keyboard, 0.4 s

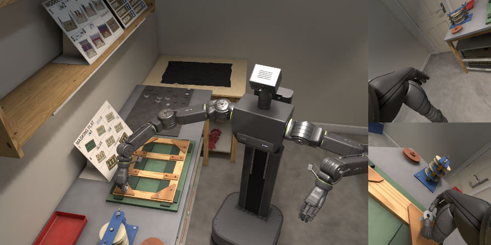R -337 1173 1012, 0 100 0, -20 0 -98, 10, tips 14 23 91, 15 53 92, 5 38 54, -9 35 49, -18 35 44. L 467 1017 746, 0 100 0, 72 0 69, 81, tips 13 10 103, 18 -89 104, 3 -90 105, -11 -90 102, -24 -88 86. Base. Camera 1243, -2 60 80, 100 3 0

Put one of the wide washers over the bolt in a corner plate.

R> f11 x10
